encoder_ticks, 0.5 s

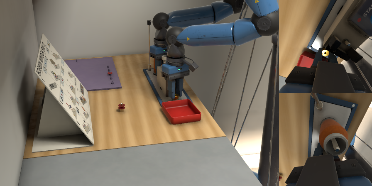R joints -42 10 75 0 -85 68, 389 57 857, 0 0 -100, -44 -90 0, 24. L joints 6 -31 112 0 -81 -32, 230 232 857, 0 0 -100, -44 -90 0, 24. Torso joints 832. Base. Camera -413 1462 1480, 50 -76 -41, -84 -54 -3
1576,2162,2901,2047,1081,2817,24,2119,1691,3327,2049,1129,1681,24,832,0,0,2048

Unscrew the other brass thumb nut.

1576,2162,2901,2047,1080,2747,39,2119,1691,3326,2048,1129,1751,36,832,0,0,2048
